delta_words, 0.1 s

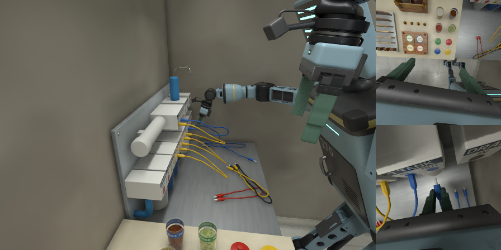R 53 505 1240, -36 93 0, 16 7 99, 13. L 193 132 331, -13 99 4, 32 0 95, 110. Base. Camera 693, -1 38 93, 100 3 0

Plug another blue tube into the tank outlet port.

R left 3 away 1 tipaway 0 close 13 L left 1 B500500500
